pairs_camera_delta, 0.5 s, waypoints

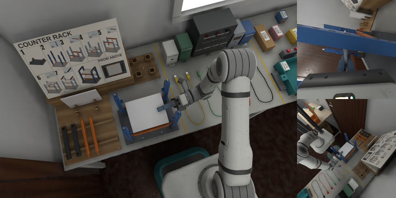R 51 47 982, -92 37 -9, -7 7 100, 5. Camera 1894, -1 -32 -95

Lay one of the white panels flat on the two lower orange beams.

position x=+0 y=+3 z=+17 rotation rx=-8.9 ry=+2.6 rz=-0.9 grip=-5
